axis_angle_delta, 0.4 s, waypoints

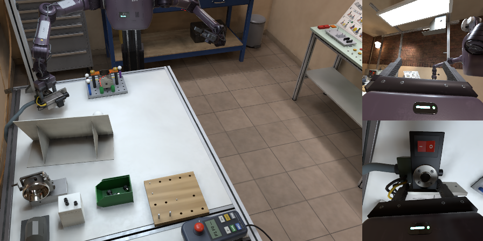R 549 -488 100, 3 0 -100, -72 69 -2, 72. L 250 442 320, 45 -69 57, -84 -55 0, 110. Base. Camera 2181 13 1282, -75 12 -65, 13 99 3

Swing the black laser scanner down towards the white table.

right position: 0.3 0.2 4.3; rotation: -0.09 -0.51 -0.85 23.1; gripper: 6.3
left position: 0.0 0.1 -0.1; rotation: -0.78 -0.63 -0.01 0.3
base: 0.0 0.0 0.0
